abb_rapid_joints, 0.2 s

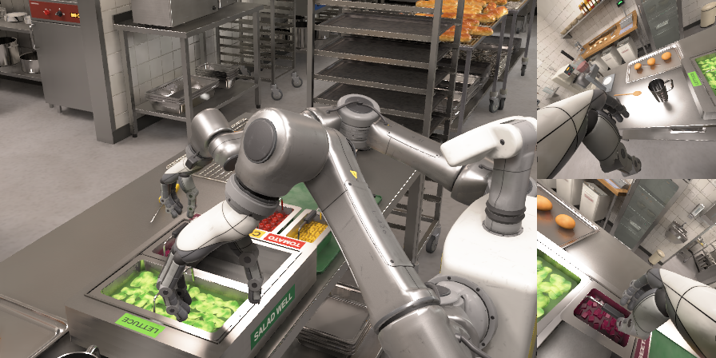R joints 103 29 -82 74 80 -73 65, 764 43 186, -13 -1 -99, 99 9 -13, 22, tips 16 34 134, 26 72 134, 7 72 133, -12 82 132. L joints 80 133 -30 122 117 -105 55, 287 517 422, -10 -7 -99, -82 -56 12, 75, tips 11 -6 134, 25 -96 136, 6 -97 136, -11 -97 132. Torso joints 664. Base. Camera -147 1050 921, 50 -75 -44, -84 -55 -2
T_ROB_R: MoveAbsJ [103.1,28.9,-82.1,74.3,80.4,-73.4,64.9], vmax, fine, tool0;
T_ROB_R: g_MoveTo 21.7;
T_ROB_R: Set_thumb [15.8,34.0,134.0];
T_ROB_R: Set_index [26.0,71.9,134.0];
T_ROB_R: Set_middle [6.8,71.9,132.9];
T_ROB_R: Set_ring [-11.7,82.3,131.6];
T_ROB_L: MoveAbsJ [79.7,132.8,-29.8,122.0,116.9,-105.1,55.2], vmax, fine, tool0;
T_ROB_L: g_MoveTo 74.7;
T_ROB_L: Set_thumb [11.2,-5.7,133.9];
T_ROB_L: Set_index [24.9,-96.4,135.6];
T_ROB_L: Set_middle [6.5,-96.7,135.6];
T_ROB_L: Set_ring [-11.2,-97.1,131.5];
Set_torso [663.6];
Set_base [0.0,0.0,0.0];

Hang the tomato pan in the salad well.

T_ROB_R: MoveAbsJ [102.9,36.1,-81.9,82.0,81.2,-73.9,65.3], vmax, fine, tool0;
T_ROB_R: g_MoveTo 37.9;
T_ROB_R: Set_thumb [14.5,24.8,134.0];
T_ROB_R: Set_index [25.0,79.4,134.7];
T_ROB_R: Set_middle [6.8,79.2,134.6];
T_ROB_R: Set_ring [-11.7,85.3,131.6];
T_ROB_L: MoveAbsJ [79.5,132.5,-29.2,121.8,116.9,-105.5,55.4], vmax, fine, tool0;
T_ROB_L: g_MoveTo 74.8;
T_ROB_L: Set_thumb [11.5,-6.4,133.9];
T_ROB_L: Set_index [25.0,-96.6,135.6];
T_ROB_L: Set_middle [6.5,-97.1,135.6];
T_ROB_L: Set_ring [-11.3,-97.4,131.5];
Set_torso [662.4];
Set_base [0.0,0.2,0.0];
